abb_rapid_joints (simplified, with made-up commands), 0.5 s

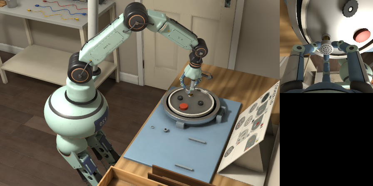R joints -28 35 87 1 59 154, 448 264 948, -15 1 -99, -59 -80 8, 32, tips 0 -24 146, 21 12 146, -21 12 146. Torso joints 281. Base. Camera 844 -1206 2045, -34 73 -60, 92 40 -3
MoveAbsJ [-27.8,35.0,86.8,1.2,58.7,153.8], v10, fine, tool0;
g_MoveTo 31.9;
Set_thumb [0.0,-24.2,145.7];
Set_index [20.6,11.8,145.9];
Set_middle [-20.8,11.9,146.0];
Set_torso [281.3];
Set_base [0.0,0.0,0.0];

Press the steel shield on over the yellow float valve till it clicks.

MoveAbsJ [-26.8,38.0,83.8,1.2,58.7,152.9], v50, fine, tool0;
g_MoveTo 17.3;
Set_thumb [0.0,3.0,131.0];
Set_index [-12.4,-8.2,122.5];
Set_middle [13.5,-7.6,121.7];
